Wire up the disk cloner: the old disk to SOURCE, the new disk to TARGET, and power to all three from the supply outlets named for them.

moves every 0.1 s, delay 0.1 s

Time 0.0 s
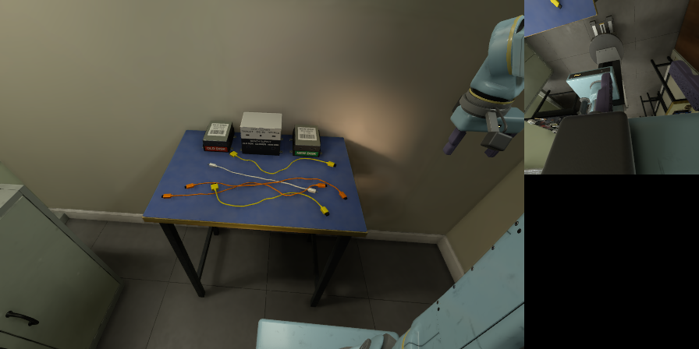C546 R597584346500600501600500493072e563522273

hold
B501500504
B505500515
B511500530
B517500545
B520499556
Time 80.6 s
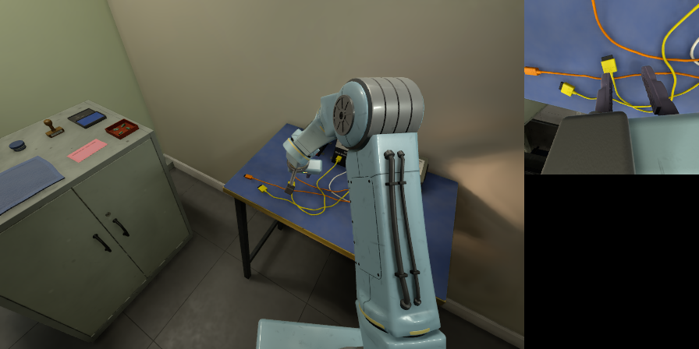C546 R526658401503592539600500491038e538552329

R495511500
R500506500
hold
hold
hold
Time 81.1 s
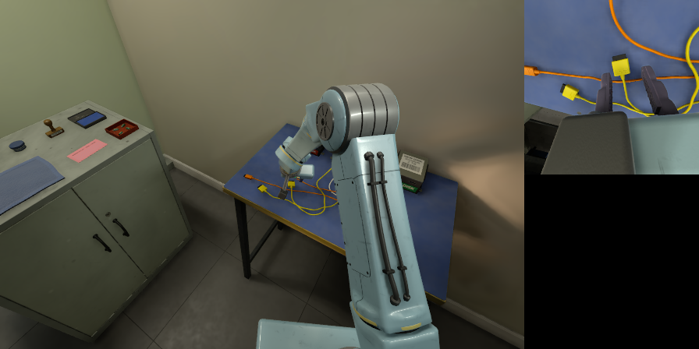C546 R523662401503592539600500492038e536554330

R500503500
R500507501500499500497
R500512502
R500515502500499500500
R500513501
R500508500
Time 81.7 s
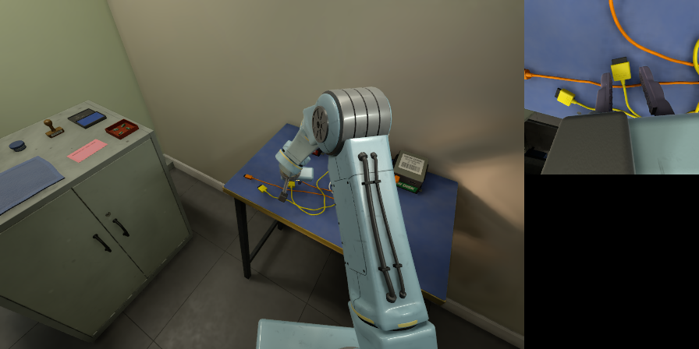C546 R523668402502592539600500494035e535558333

R500505500
hold
R500501500
R500500500500500500465
hold
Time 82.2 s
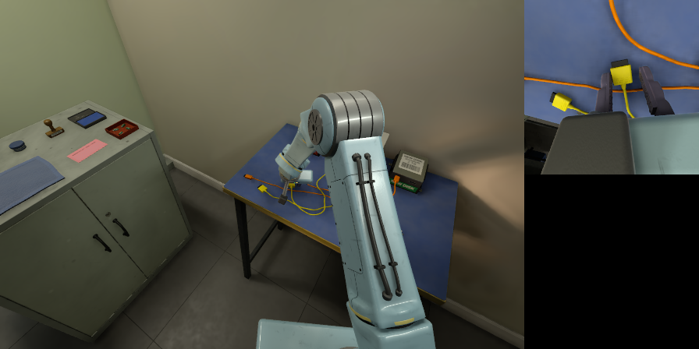C546 R523670402502592539600500494035e534558333

hold
hold
hold
hold
hold
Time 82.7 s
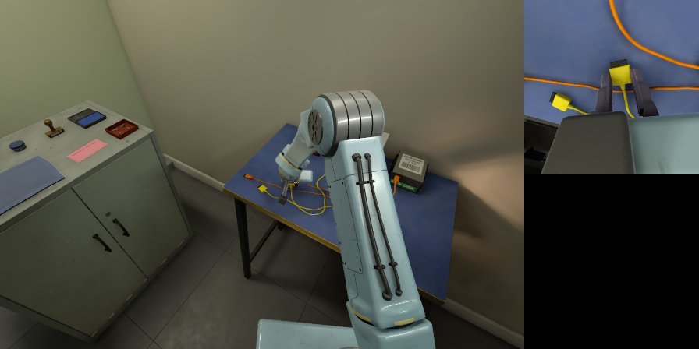C546 R523670402502592539600500494024e534558333

hold
R499496498500499500500
R498492496500498500500
R497492495500493500500
R495494494500487500500
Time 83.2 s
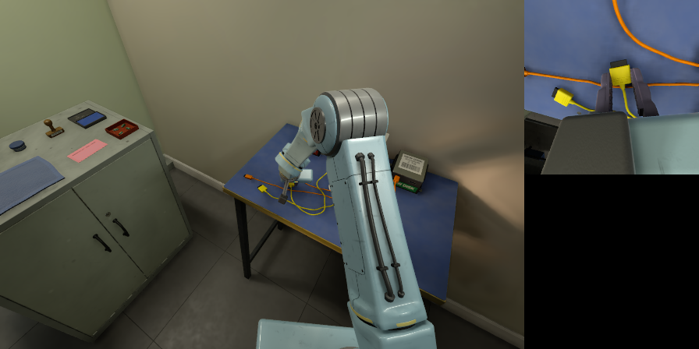C546 R522667400500592539600500499024e536556332

R495497493500482500500
R494499492500478500500
R494500492500476500500
R494500491500475501500
R493500490500475501500
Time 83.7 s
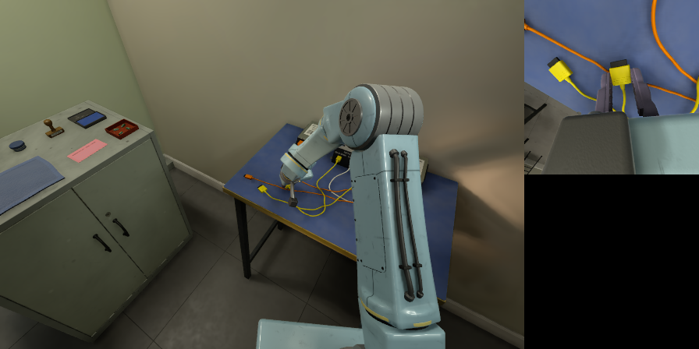C546 R519667396485592536592500539024e551556333

R494500491500476500500
R494500492500476500500
R495500492500477501500
R495501492500480501500
R495503492500484500500e524514504
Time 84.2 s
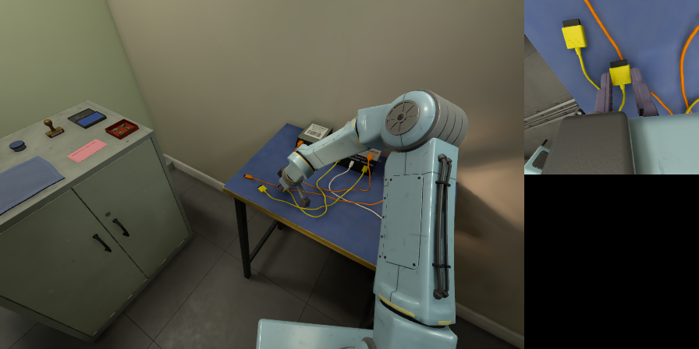C546 R516667391471592526567500575024e570562335

R496507494500491500500
R498508496500497500500
R498505497
R499502499500500500510
R500500500500500500508
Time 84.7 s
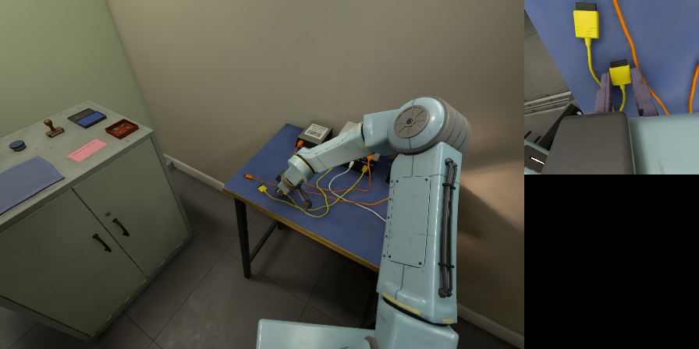C546 R515669389469592524560500580025e572564337

hold
hold
hold
hold
R499495500
R498489502500499500497
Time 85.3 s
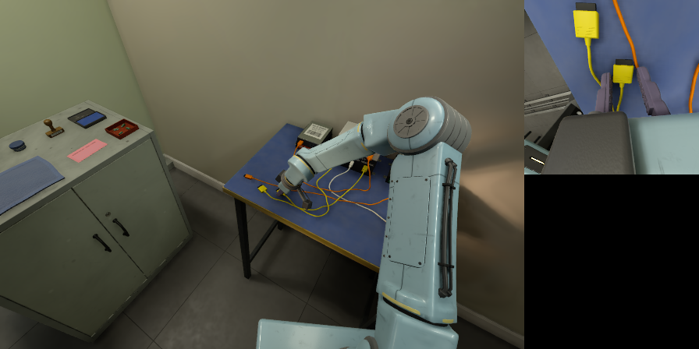C546 R515669389469592524560500580032e572564336

R491483507500497500500
R482480513500495500500
R475484518500494500500
R473490519500493500500
R478496515500495500500
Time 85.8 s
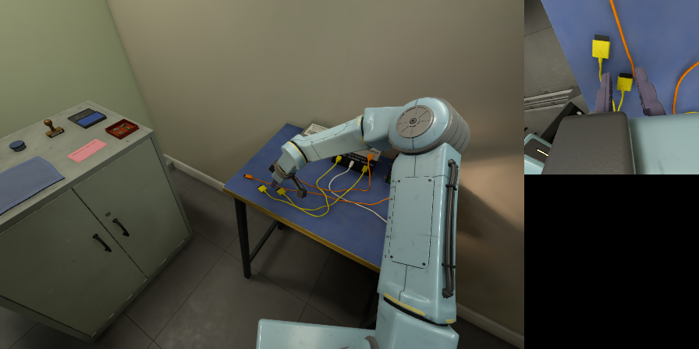C546 R506661395467592521553500585029e571567339

R485498510500497500500
R488499509500497500500
R487500510500496500500
R483500512500495500500
R479499515500495501500
